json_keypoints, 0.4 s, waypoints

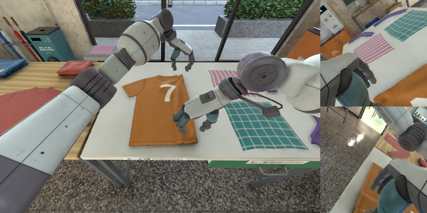R 487 -119 891, 0 0 -100, 0 100 0, 50, tips 21 22 154, 30 93 155, 6 93 154. L 899 -122 889, 0 0 -100, 1 100 0, 50, tips 22 -23 153, 30 -93 154, 6 -93 155. Base. Head 0 48. Camera 244 0 1276, 67 0 -74, 0 -100 0
{"right": {"points": [486.2, -119.0, 1010.8, 486.6, -153.9, 890.7, 486.5, -83.4, 890.9], "thumb": [21.2, 22.4, 153.5], "index": [29.9, 93.0, 154.8], "middle": [5.9, 93.4, 154.4]}, "left": {"points": [898.4, -121.9, 1009.4, 899.1, -86.7, 889.5, 898.5, -156.7, 889.4], "thumb": [21.5, -22.8, 153.0], "index": [29.6, -93.1, 154.4], "middle": [5.7, -93.4, 154.6]}, "base": [0.0, 0.0, 0.000], "head": [0.003, 0.838]}

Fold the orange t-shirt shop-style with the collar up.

{"right": {"points": [485.2, 38.3, 998.8, 485.7, 3.3, 878.6, 485.6, 74.2, 878.9], "thumb": [21.3, 22.5, 153.5], "index": [29.7, 93.3, 154.5], "middle": [5.9, 93.6, 154.5]}, "left": {"points": [897.5, 40.6, 997.4, 897.7, 74.1, 876.9, 897.2, 3.8, 877.9], "thumb": [21.3, -22.1, 153.1], "index": [29.6, -92.9, 154.4], "middle": [5.7, -94.1, 154.2]}}
